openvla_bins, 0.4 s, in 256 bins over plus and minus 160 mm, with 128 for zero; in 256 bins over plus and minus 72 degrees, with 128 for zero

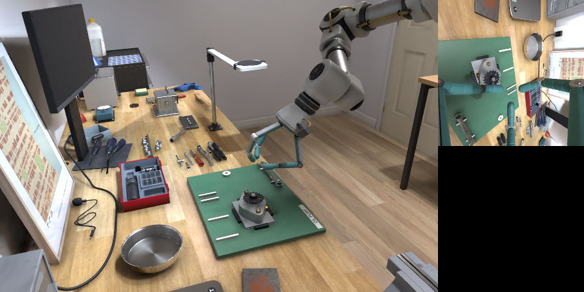R 88 59 893, -58 75 32, -74 -65 16, 34, tips 0 -23 167, 20 12 168, -21 12 167. Base. Camera 605, -5 -90 -43

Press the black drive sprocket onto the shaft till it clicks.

done
